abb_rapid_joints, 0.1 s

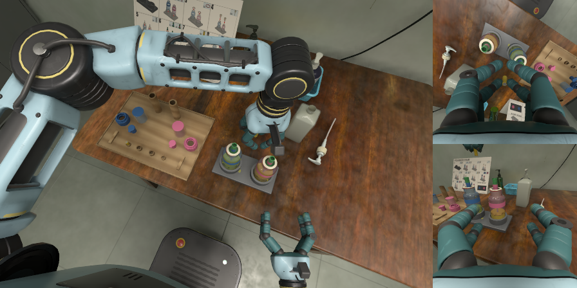R joints -65 11 2 135 -33 20 128, 324 -190 131, 94 33 -7, 33 -94 -1, 81, tips 18 -49 131, 19 49 131, -19 49 131, -19 -49 131. L joints 105 3 -98 77 107 -87 6, 456 -57 254, -1 1 -100, -42 91 1, 5, tips 19 10 132, 19 -11 131, -19 -11 131, -19 11 131. Torso joints 679. Base. Camera 211 -41 711, 39 14 -91, 36 -93 1
T_ROB_R: MoveAbsJ [-64.6,11.0,2.4,135.1,-33.1,20.0,128.0], vmax, fine, tool0;
T_ROB_R: g_MoveTo 81.5;
T_ROB_R: Set_thumb [18.5,-48.8,131.0];
T_ROB_R: Set_index [18.6,48.8,131.4];
T_ROB_R: Set_middle [-18.6,48.8,131.3];
T_ROB_R: Set_ring [-18.6,-49.5,131.0];
T_ROB_L: MoveAbsJ [105.1,3.2,-98.2,76.6,106.8,-87.0,6.5], vmax, fine, tool0;
T_ROB_L: g_MoveTo 4.9;
T_ROB_L: Set_thumb [18.6,10.3,131.5];
T_ROB_L: Set_index [18.6,-10.8,131.2];
T_ROB_L: Set_middle [-18.6,-11.3,131.0];
T_ROB_L: Set_ring [-18.6,11.0,131.0];
Set_torso [678.5];
Set_base [0.0,0.0,0.0];

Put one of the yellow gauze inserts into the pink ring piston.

T_ROB_R: MoveAbsJ [-64.5,11.1,2.4,135.0,-33.1,20.1,128.0], vmax, fine, tool0;
T_ROB_R: Set_thumb [18.5,-48.6,131.3];
T_ROB_R: Set_index [18.6,49.2,131.3];
T_ROB_R: Set_middle [-18.6,49.3,131.3];
T_ROB_L: MoveAbsJ [103.8,-6.8,-98.2,63.1,106.7,-87.6,7.3], vmax, fine, tool0;
T_ROB_L: g_MoveTo 4.8;
T_ROB_L: Set_thumb [18.6,10.1,131.1];
T_ROB_L: Set_index [18.6,-10.9,131.4];
T_ROB_L: Set_middle [-18.6,-8.1,130.1];
T_ROB_L: Set_ring [-18.6,7.3,129.5];
Set_base [0.0,0.1,0.0];
